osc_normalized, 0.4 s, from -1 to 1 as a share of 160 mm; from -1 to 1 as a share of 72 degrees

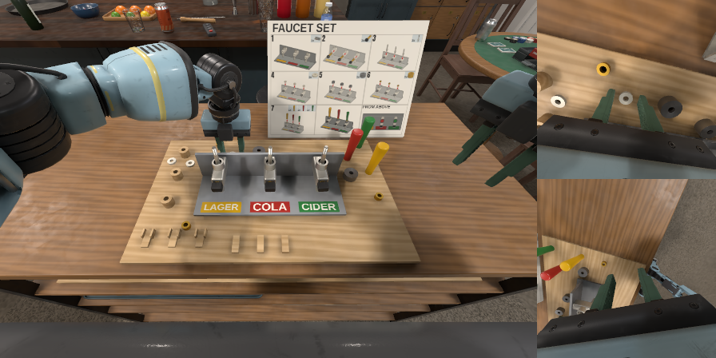R 405 -324 194, 0 0 -100, -86 -50 0, 40. L 615 99 25, 0 0 -100, 0 -100 0, 40. Base. Head 0 51. Camera 185 0 438, 63 0 -78, 0 -100 0

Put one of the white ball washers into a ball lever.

[0.000, 0.000, 0.000, 0.000, 0.000, 0.000, 0.27, 0.000, 0.001, -0.002, 0.000, 0.000, 0.000, 0.99, 0.000, 0.000, 0.000, 0.000, 0.000]
